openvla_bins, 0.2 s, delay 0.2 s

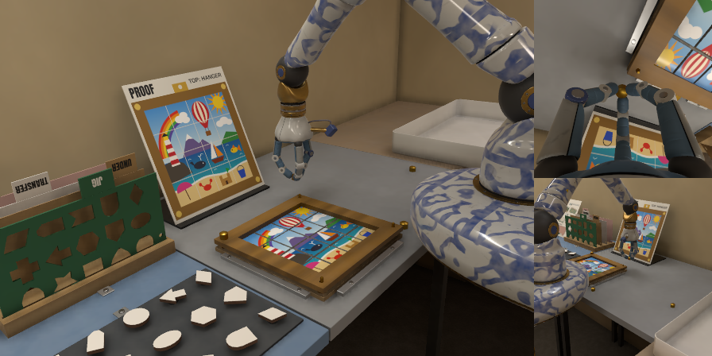R 68 -11 1145, 5 92 38, -75 29 -60, 13, tips 0 -17 145, 12 6 145, -12 6 145. Base. Camera 1321, -6 -93 -37

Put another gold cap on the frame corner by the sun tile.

129 131 123 128 128 128 0 128 128 128 128 128 128 128 128 128 128 128 128
